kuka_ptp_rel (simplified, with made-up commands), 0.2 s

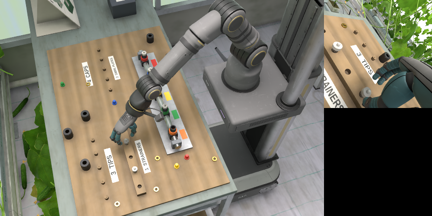R joints -15 25 -1 102 2 16 -2, 555 144 68, 0 0 -100, 97 26 0, 36, tips 13 15 104, 20 64 105, 5 63 105. Torso joints 511. Base. Camera 626 767 1135, -17 -54 -82, -95 30 0

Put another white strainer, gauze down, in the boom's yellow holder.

PTP_REL {A1 0.23, A2 1.01, A3 0.18, A4 0.24, A5 0.11, A6 -1.24, A7 -0.22}
GRIP(27.9)
SET_thumb({thumb_x 0.3, thumb_y 5.6, thumb_z 1.0})
SET_index({index_x 0.0, index_y -5.4, index_z 0.8})
SET_middle({middle_x 1.0, middle_y -4.7, middle_z 1.0})
